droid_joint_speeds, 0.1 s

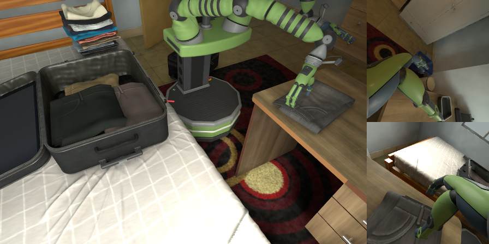R joints -26 76 -6 38 135 -83 -62, 799 -10 263, 9 10 -99, 16 -98 -8, 98, tips 15 -16 143, 23 97 144, 6 97 144. L joints -4 26 -36 137 5 -58 103, 602 494 350, 99 -6 -11, -1 -90 43, 118, tips 15 27 141, 23 -110 144, 6 -110 144. Torso joints 378. Camera 1288 -835 935, -63 32 -71, 46 89 0

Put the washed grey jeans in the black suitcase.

[0.00, 0.04, 0.01, -0.03, -0.01, 0.00, 0.02, 0.17, 0.000, 0.000, 0.000, 0.000, 0.000, 0.000, 0.000, 0.000, 0.000, 0.00, 0.00, 0.00, 0.00, 0.00, 0.00, 0.00, 0.00, 0.000, 0.000, 0.000, 0.000, 0.000, 0.000, 0.000, 0.000, 0.000, 0.000]
